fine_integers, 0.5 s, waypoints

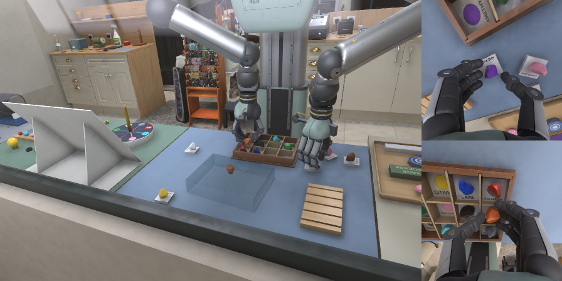R 309 -39 848, -1 -4 -100, 16 -99 4, 26, tips 0 -20 145, 23 14 145, 0 23 147, -23 14 145. L 370 204 836, -1 -1 -100, -86 51 0, 33, tips 0 26 145, 23 -24 146, 0 -25 147, -23 -24 146. Base. Camera 1168 245 1310, -80 -40 -45, -41 91 -9
30863,-3892,84849,30890,2434,-218,2556,0,-2050,14453,2303,1395,14548,0,2276,14747,-2303,1396,14548,37021,20435,83629,15465,-27217,122,3294,0,2603,14476,2303,-2393,14642,0,-2461,14675,-2303,-2424,14629,0,0,0

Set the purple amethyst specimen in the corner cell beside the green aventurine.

31572,-5861,87371,30875,2432,-223,2883,0,-2430,14456,2303,2270,14649,0,2315,14740,-2303,2271,14649,37099,20410,82803,15506,-27289,173,1616,0,1651,14475,2303,-1740,14642,0,-1694,14674,-2303,-1463,14630,-11,3,2
